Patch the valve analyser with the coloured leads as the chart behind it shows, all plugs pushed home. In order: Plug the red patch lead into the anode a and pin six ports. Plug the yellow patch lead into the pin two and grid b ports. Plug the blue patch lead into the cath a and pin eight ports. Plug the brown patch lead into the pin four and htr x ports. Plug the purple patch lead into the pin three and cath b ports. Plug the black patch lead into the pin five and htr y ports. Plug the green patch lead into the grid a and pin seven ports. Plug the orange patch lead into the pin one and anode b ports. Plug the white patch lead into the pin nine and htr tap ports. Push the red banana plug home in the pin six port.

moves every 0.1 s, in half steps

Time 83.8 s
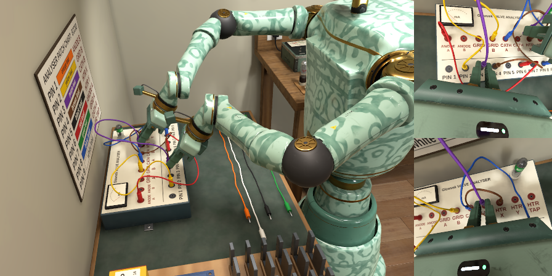C534 R442647465439579492486500599010e510581529 L467648436439579507512500599010e542600373

R502508500498500502500 L502506500
R502510500 L502508500
R502508500 L502508500
R502508500 L502510500
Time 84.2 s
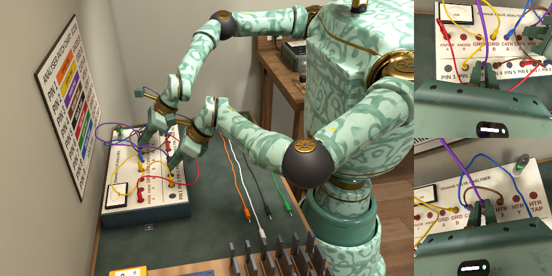C534 R442649465439578491486501599010e510582529 L468650436439579507512500599010e542601373

R500510500 L500510500
R500510500 L500508500
R502508500 L502508500
hold
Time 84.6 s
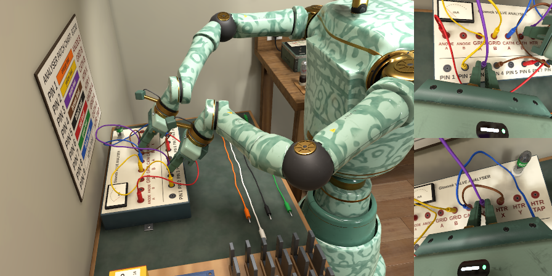C534 R442650465438578491486501599010e510583529 L467651435439579507512500599010e542602373

R502504500
hold
hold
R502512500 L502512500
R502520500 L502520500
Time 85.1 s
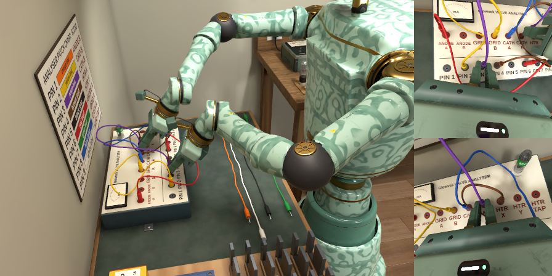C534 R442651465438578491486501599010e510584529 L467652435438578507512500599010e542603373

R502528500 L502528500
R502530500 L502528500
R502534500 L500532500
R500536500 L500534500
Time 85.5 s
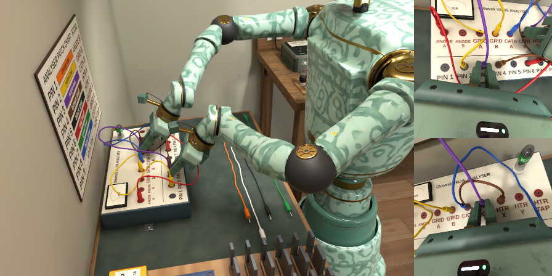C534 R442654465436577491486501599011e510586529 L467655436437577507512500599011e542605373

L500528500
L502526500
R502518500e501498496 L502516500499500494500
R502506500 L502506500
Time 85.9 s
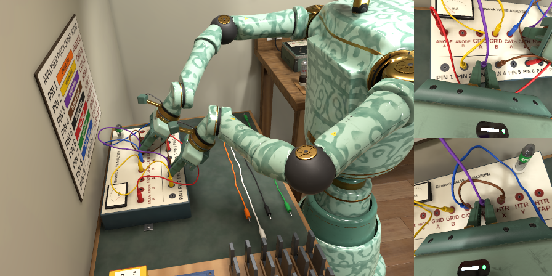C534 R442654465437577491486501599010e510586528 L467655436437577507512501599010e543605373

R502500500 L502500500
R502498500 L502496500
R502496500
hold
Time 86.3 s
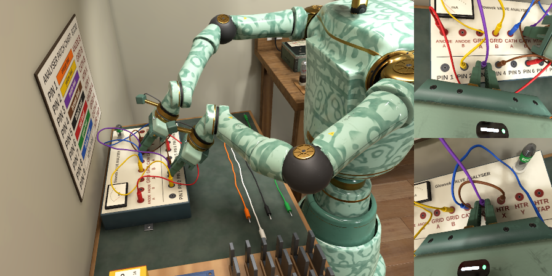C534 R442654465438578491486501599010e510585528 L467655436438578507512500599010e542604373

hold
hold
hold
hold
